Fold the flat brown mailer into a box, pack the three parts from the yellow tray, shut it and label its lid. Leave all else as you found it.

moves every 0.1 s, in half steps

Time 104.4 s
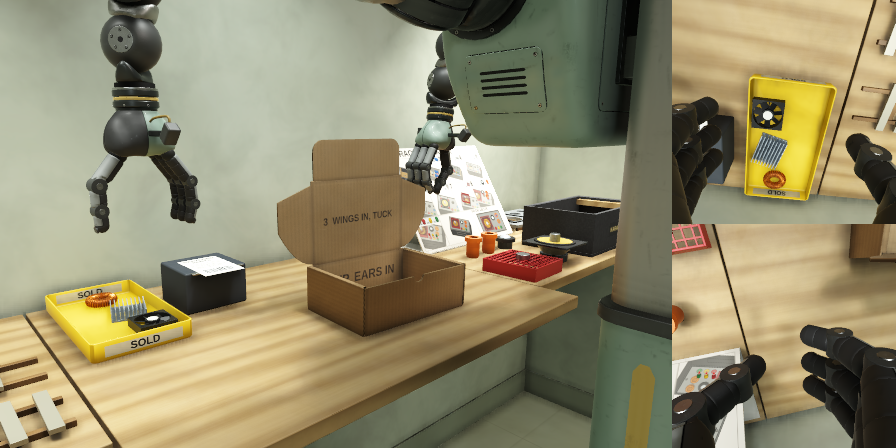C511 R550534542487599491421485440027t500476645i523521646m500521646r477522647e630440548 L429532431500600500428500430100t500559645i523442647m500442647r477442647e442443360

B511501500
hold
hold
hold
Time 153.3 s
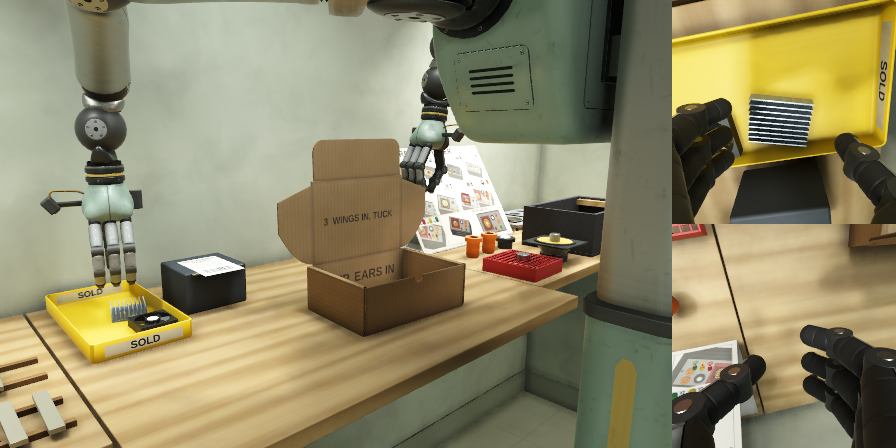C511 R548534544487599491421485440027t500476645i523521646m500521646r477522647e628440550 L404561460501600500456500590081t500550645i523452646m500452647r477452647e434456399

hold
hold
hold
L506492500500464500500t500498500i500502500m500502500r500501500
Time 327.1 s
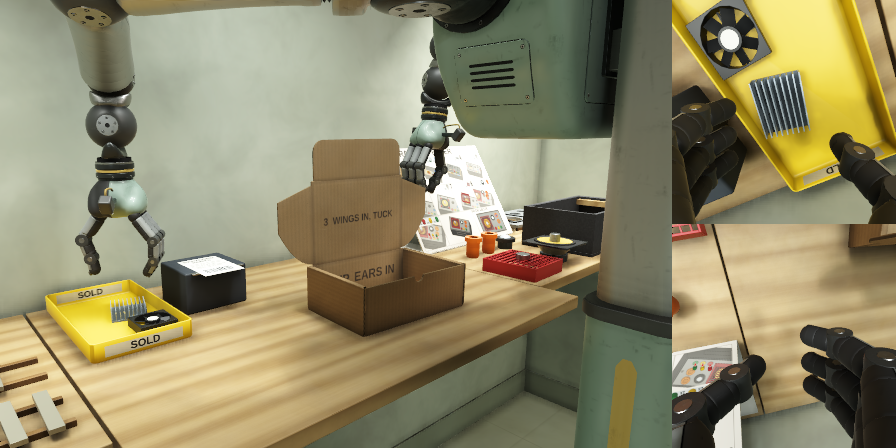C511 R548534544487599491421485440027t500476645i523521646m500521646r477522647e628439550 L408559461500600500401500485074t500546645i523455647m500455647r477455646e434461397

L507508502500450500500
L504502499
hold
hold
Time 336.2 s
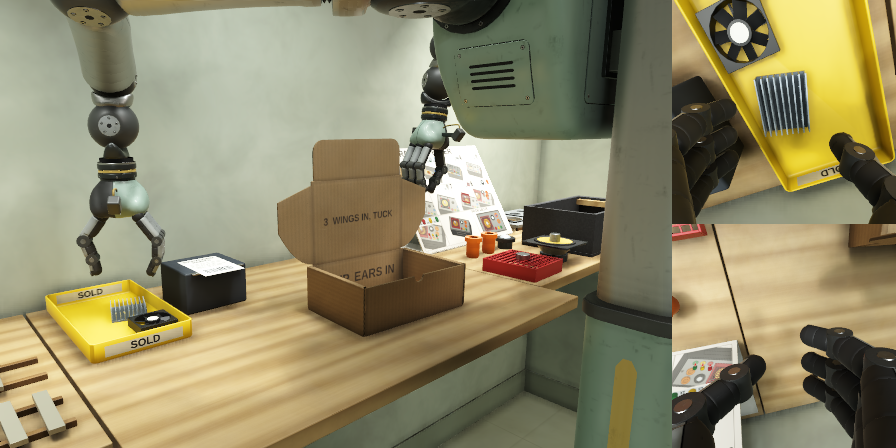C511 R548534544487599491421485440027t500476645i523521646m500521646r477522647e628439550 L409560461500600500405500468073t500546645i523455647m500455647r477456647e434461397

L508510500500450500500
hold
L501498499500498500500
hold
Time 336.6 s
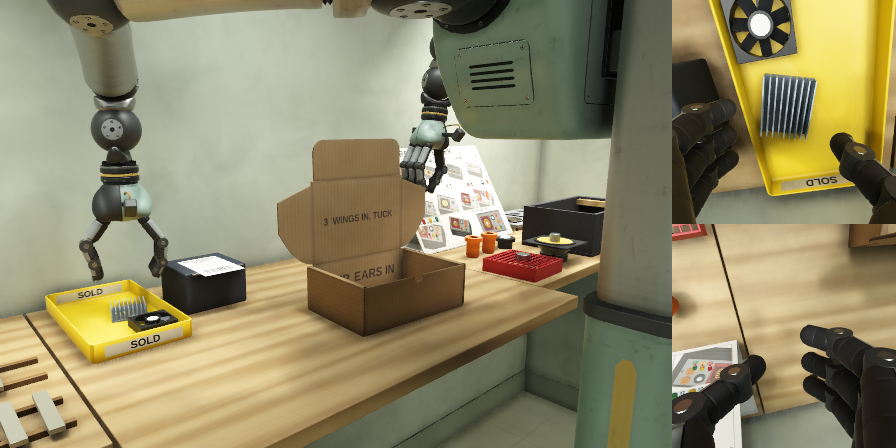C511 R548534544487599491421485440027t500476645i523521646m500521646r477522647e628439550 L409561461500600500411500455073t500546645i523455647m500455647r477456647e434462397

L501496499500506500500t500502500i500498500m500498500r500498500
L499492499500536500500t500504500i500496500m500496500r500496500
L496488496500568500500
L494486497500582500500
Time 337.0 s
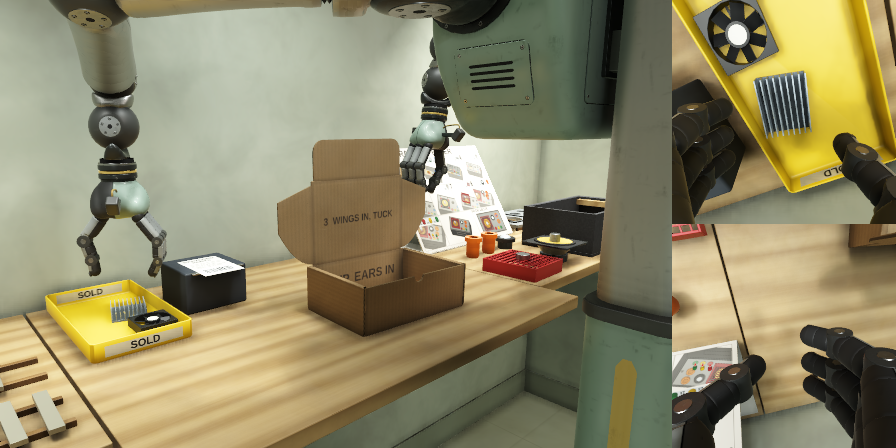C511 R548534544487599491421485440027t500476645i523521646m500521646r477522647e628439550 L408559461500600500401500487079t500549645i523452647m500452647r477452647e434461397

L493488495500586500500
L493492495500586500500e499482511
L495494494499584501500e502482511
L493498495500584503500e500488508
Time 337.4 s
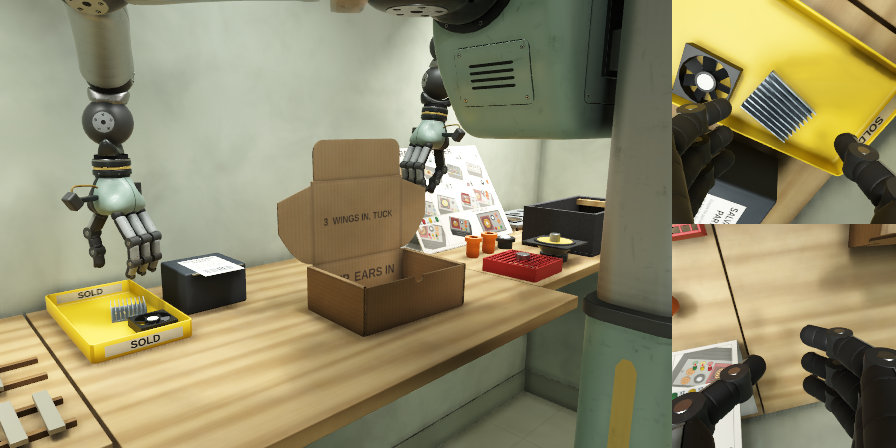C511 R548534544487599491421485440027t500476645i523521646m500521646r477522647e628439550 L406558460500600500413500549081t500550645i523452647m500452647r477452647e434457397

L492504494500584500500e499492511
L489510494500584500500e499492514
L490514495500580500500
L494508497500550500500
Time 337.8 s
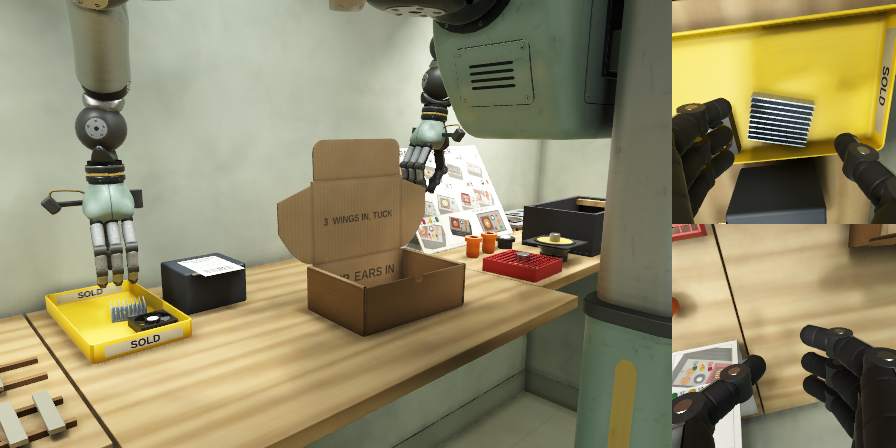C511 R548534544487599491421485440027t500476645i523521646m500521646r477522647e628439550 L404561459501600500454500589081t500550645i523452647m500452647r477452647e434456399

L500500497501520501500
hold
hold
L504492499500464500500t500497500i500502500m500502500r500502500
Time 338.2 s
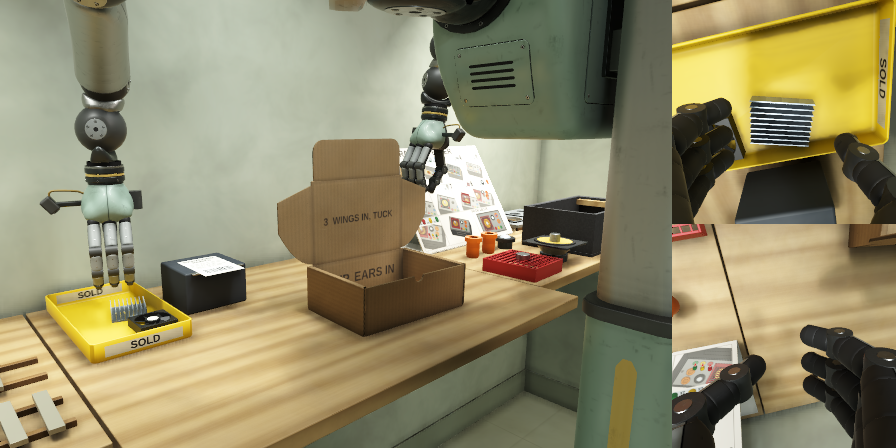C511 R548534544487599491421485440027t500476645i523521646m500521646r477522647e628439550 L404561459500600501455500589081t500550645i523452647m500452647r477452647e434455398

L507488502500428500500i500501500m500501500r500501500
L510488502500416500500t500490500i500504500m500504500r500504500
L510488502500418500500t500498500i500502500m500503500r500502500
L511492501501416499500t500495500i500504500m500504500r500504500
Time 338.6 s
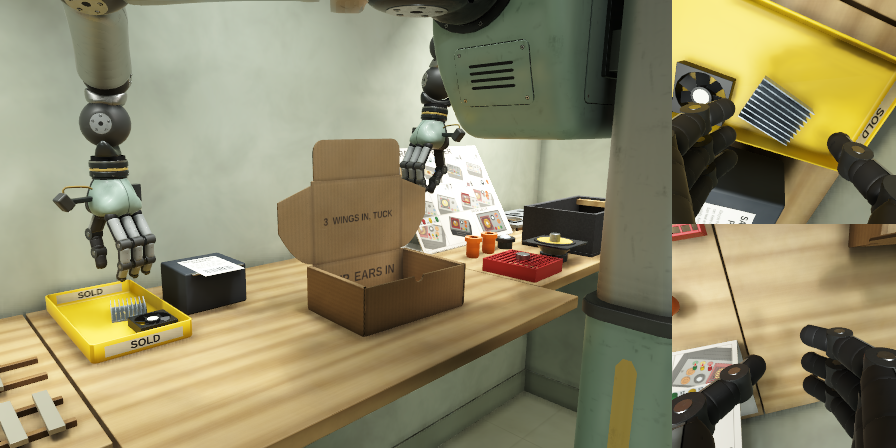C511 R548534544487599491421485440027t500476645i523521646m500521646r477522647e628439550 L405558460500600500411499546072t500544645i523454647m500455647r477455647e434457397

L510494502501416499500t500503500i500501500m500501500r500501500
L511500501500416500500e500510506
L511504503500416500500r500499500e499506511
L514510503501416499500e498514510
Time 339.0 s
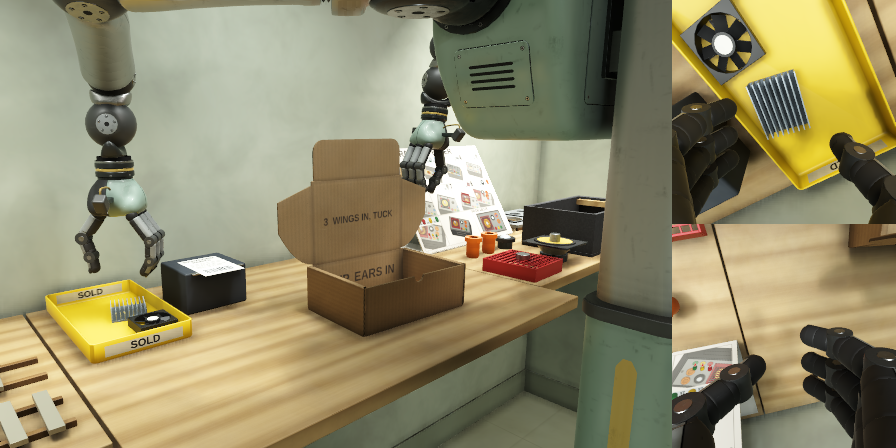C511 R548534544487599491421485440027t500476645i523521646m500521646r477522647e628439550 L408559461500600500401500485073t500546645i523456647m500456647r477456647e434459397

L514512503501422499500
L508510500500452500500
L503502500500482500500
hold
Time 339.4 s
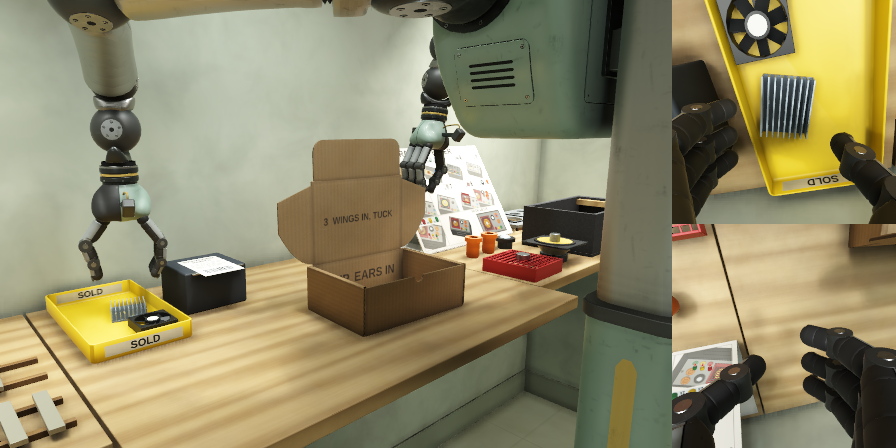C511 R548534544487599491421485440027t500476645i523521646m500521646r477522647e628439550 L409561461500600500410500457073t500547645i523456647m500456647r477455647e434462397

hold
L500492497500536500500t500502500i500498500m500498500r500498500
L496486496500570500500t500504500i500496500m500496500r500496500
L493484495500582500500t500503500
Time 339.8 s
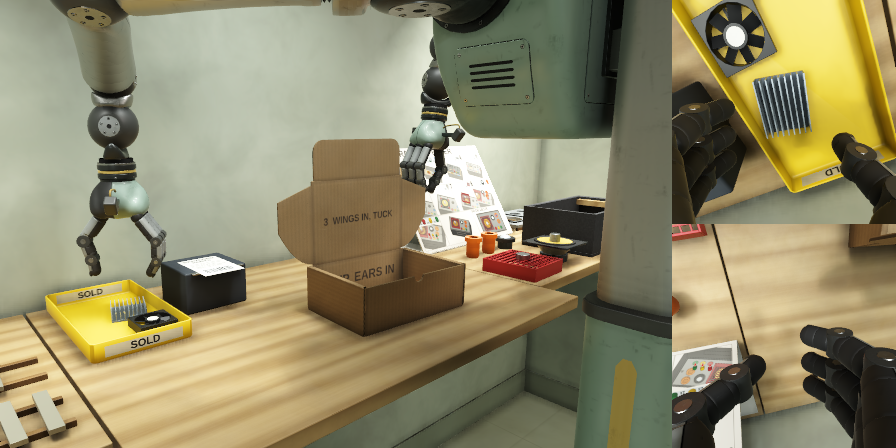C511 R548534544487599491421485440027t500476645i523521646m500521646r477522647e628439550 L408560461500600500402500481076t500548645i523454647m500454647r477454647e434461397

L493488495499582501500
L494492497499584501500r500499500
L494496497500584500500
L492500494500582500500e499484511
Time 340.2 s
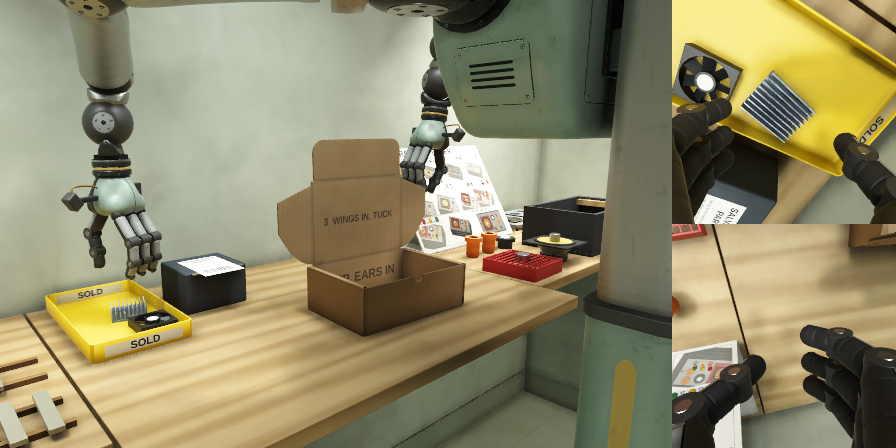C511 R548534544487599491421485440027t500476645i523521646m500521646r477522647e628439550 L406558460500600500412500548080t500549645i523452647m500452647r477452647e434458397

L490502495501584501500
L490508495501584501500
L493514495499576501500
L494510497499550501500
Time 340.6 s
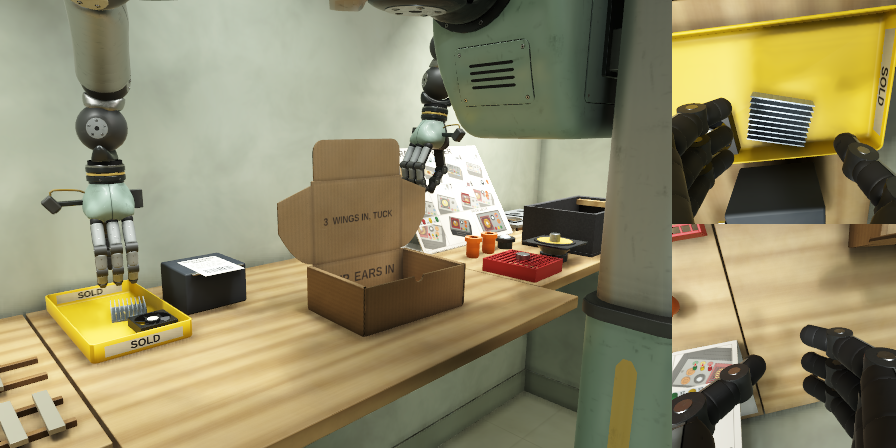C511 R548534544487599491421485440027t500476645i523521646m500521646r477522647e628439550 L404561459500600500453500588080t500549645i523452647m500452647r477452647e434456399

L499502499500518500500
hold
hold
L504492499500464500500t500498500i500502500m500502500r500502500
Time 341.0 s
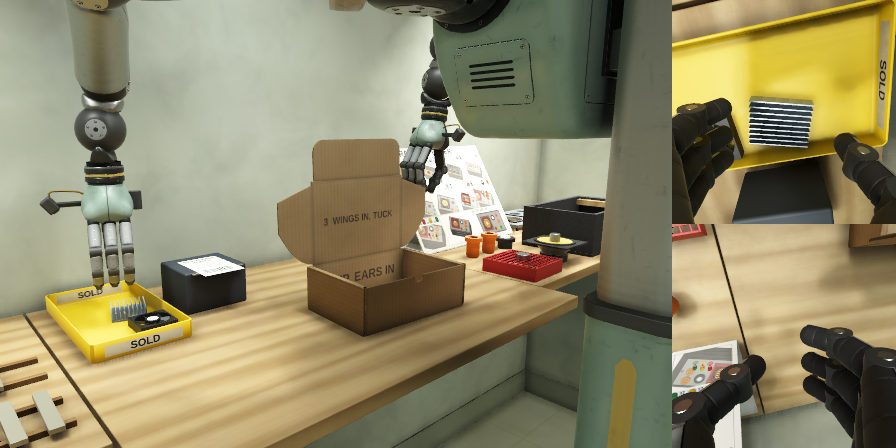C511 R548534544487599491421485440027t500476645i523521646m500521646r477522647e628439550 L404561459500600500453500589080t500549645i523452647m500452647r477452647e434456399

L508486500500430500500t500497500i500501500m500501500r500501500
L510486499500416500500t500489499i500505500m500505500r500505500
L508490500500416500500t500498500i500502500m500502500r500503500
L510492502500416500500t500494500i500505500m500505500r500505500
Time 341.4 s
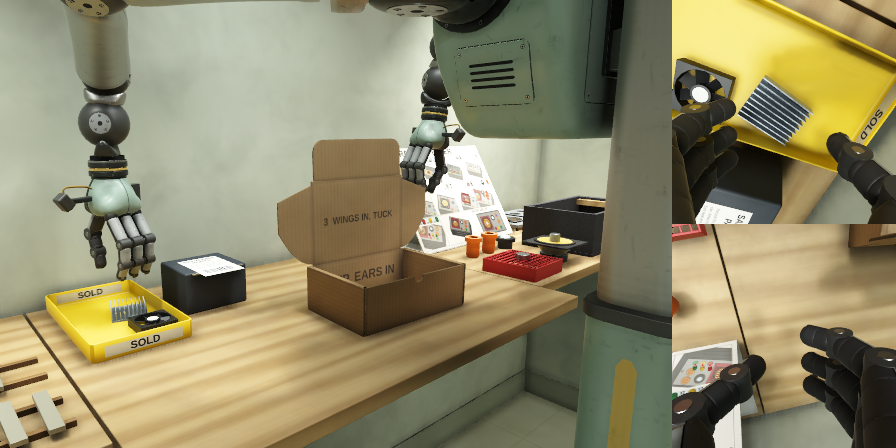C511 R548534544487599491421485440027t500476645i523521646m500521646r477522647e628439550 L405558460500600500411500545071t500544645i523455647m500455647r477455647e434458397

L510496502500416500500t500503500i500500499m500499500r500501500e500506506
L510500502501416499500i500499500m500499500r500499500
L511502503501416499500i500498500m500499500
L513508502500416500500r500499500
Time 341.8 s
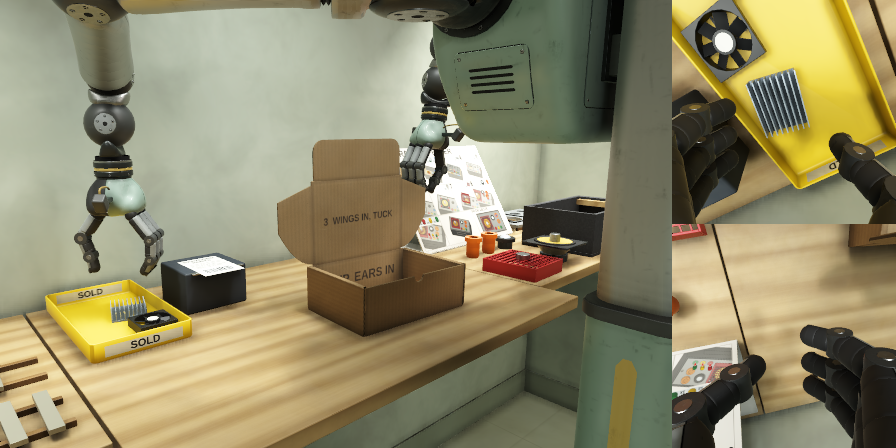C511 R548534544487599491421484440027t500476645i523521646m500521646r477522647e628440550 L407559461500600500401500484073t500546645i523455646m500455647r477455647e434460397

L511514501500420500500
L508510500500452500500
L503502500500482500500
hold
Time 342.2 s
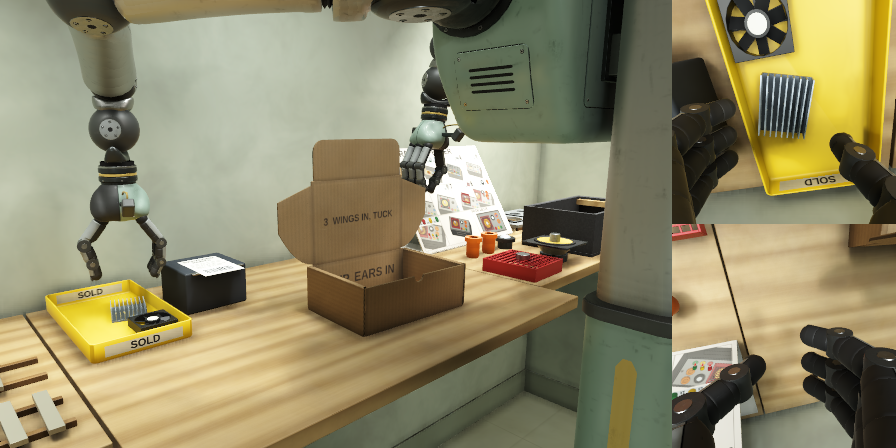C511 R548534544487599491421485440027t500476645i523521646m500521646r477522647e628440550 L408561461500600500411500455073t500546645i523455646m500455647r477455647e434463397

hold
L500492497500536500500t500502500i500499500m500499500r500498500e498482510
L496486496500570500500t500504500i500497500m500496500r500496500e501472510
L494484497501582501500e500474506
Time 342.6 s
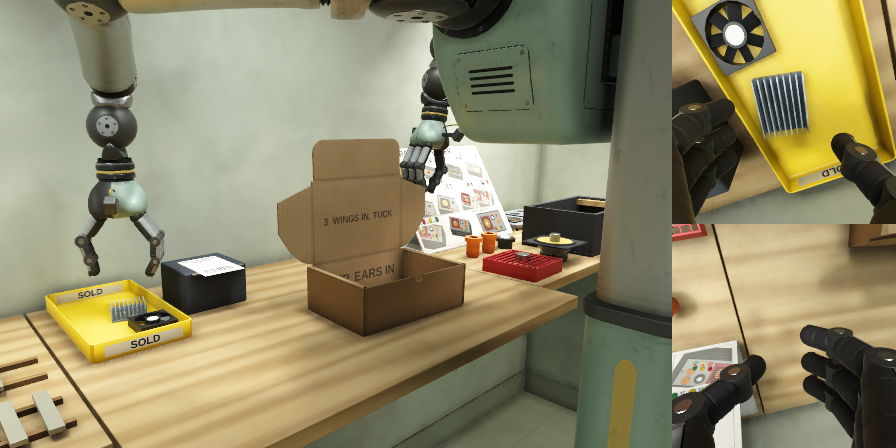C511 R548534544487599491421485440027t500476645i523521646m500521646r477522647e628440550 L408560461500600500402500479075t500547645i523454646m500454647r477454647e434460397

L494488497501586501500
L496494493499584501500m500499500
L494494497499586501500i500499500
L494500497500584500500
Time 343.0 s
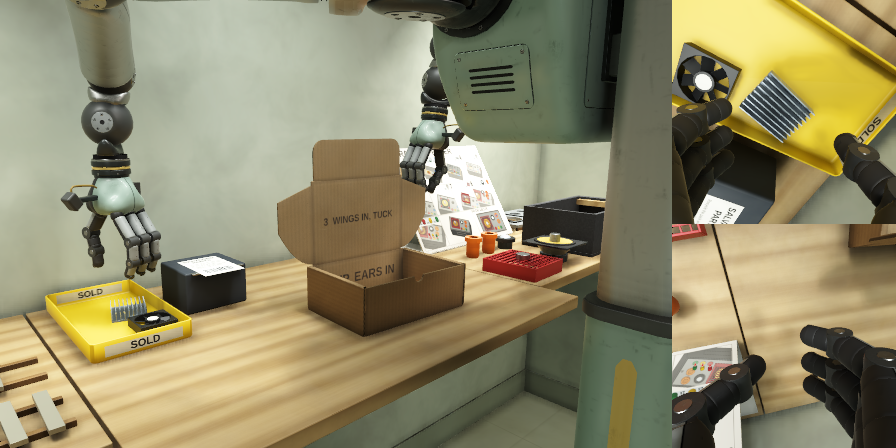C511 R548534544487599491421485440027t500476645i523521646m500521646r477522647e628440550 L406558460500600500412500548080t500549645i523452646m500452647r477452647e434456398

L493504495500584500500
L489510494499584501500
L490512495499578501500
L496508496500550500500
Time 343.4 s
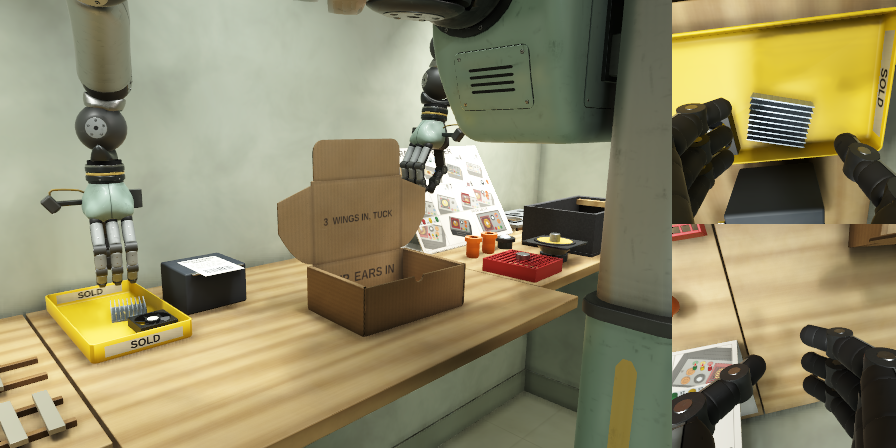C511 R548534544487599491421485440027t500476645i523521646m500521646r477522647e628440550 L404560459500600500449500586080t500550645i523452647m500452647r477452647e434455400

hold
hold
hold
L506492500500464500500t500496500i500504500m500503500r500504500
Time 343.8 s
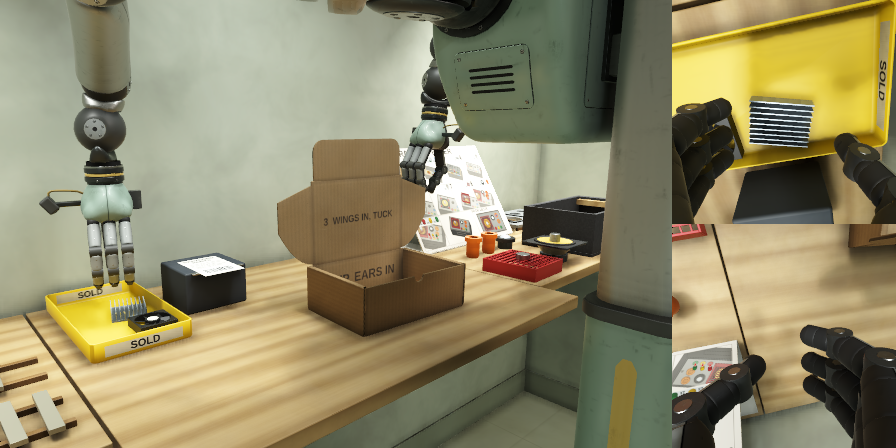C511 R548534544487599491421485440027t500476645i523521646m500521646r477522647e628440550 L404561459500600500454500589080t500550645i523452647m500452647r477452647e434455400

L508488500500430500500t500495500i500505500m500505500r500505500
L510488499500416500500i500505500r500505500
L510488499500416500500i500505500m500505500r500505500
L510492502500416500500t500498500m500504500r500504500
